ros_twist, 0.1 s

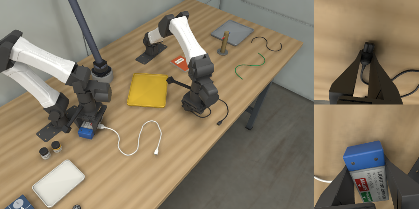R 190 -265 17, -1 -1 -100, -92 -39 2, 55. L 429 83 15, 0 1 -100, 12 99 2, 19. Camera 793 -588 865, -41 53 -74, 79 62 0

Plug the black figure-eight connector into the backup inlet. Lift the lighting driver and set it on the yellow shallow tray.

right_twist: {linear: {x: 0.018, y: 0.087, z: 0.110}, angular: {x: 0.30, y: 0.18, z: -0.01}}
right_gripper: {position: 0.045}
left_twist: {linear: {x: -0.029, y: -0.003, z: 0.120}, angular: {x: -0.57, y: -0.06, z: 0.14}}
left_gripper: {position: 0.009}
